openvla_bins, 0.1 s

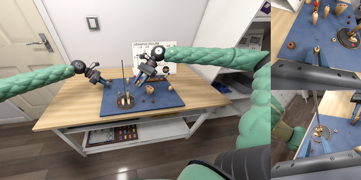R 16 -40 566, -56 82 13, -63 -52 58, 35. L -212 -48 703, 70 47 54, 16 64 -75, 17. Camera 482, 0 -76 -65

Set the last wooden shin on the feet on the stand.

128 128 128 128 128 128 82 128 126 126 128 128 128 0
